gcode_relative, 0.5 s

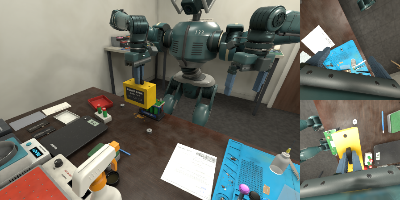R 498 -48 212, -1 0 -100, 100 0 -1, 13. L 401 323 231, 0 0 -100, -76 65 -1, 110. Base. Camera 950 316 436, -72 -49 -48, -57 82 0

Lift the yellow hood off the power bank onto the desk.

T1 G91 G1 X36.7 Y-6.7 Z-84.1 A0.0 B0.0 C0.0 S7.3
